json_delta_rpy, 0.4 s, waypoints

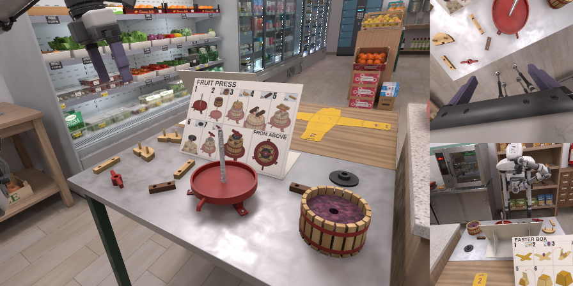R 545 18 365, 9 -11 -99, -16 -98 10, 110. Camera 241 -484 449, 71 56 -43, 59 -80 -7

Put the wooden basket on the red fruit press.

{"arm": {"position": {"x": 14.0, "y": -22.3, "z": -10.1}, "rotation": {"roll": 0.7, "pitch": -5.0, "yaw": -1.5}}}
